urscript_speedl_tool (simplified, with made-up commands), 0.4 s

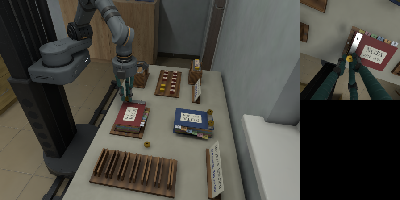R -99 575 743, 0 100 0, 81 0 -59, 23. Base. Camera 655, 1 62 78, 100 -2 0

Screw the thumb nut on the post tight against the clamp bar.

speedl(in_tool([0.000, 0.001, 0.000, 0.02, 0.00, 2.01]), a=5)
rq_move(226)
set_base([0.000, 0.000, 0.000])
